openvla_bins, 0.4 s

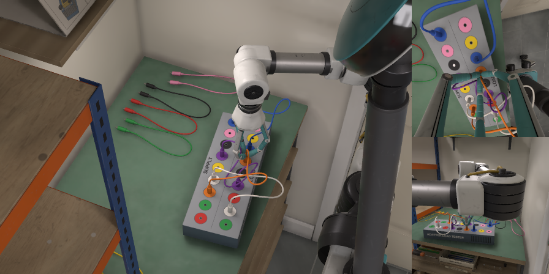R 109 45 1722, 0 61 79, 44 71 -55, 2, tips 0 -5 199, 7 5 198, -7 3 198. Base. Camera 1486, -1 -61 -79

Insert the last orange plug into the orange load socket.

127 108 104 128 128 128 26 128 110 131 147 139 133 110 139 133 128 128 128
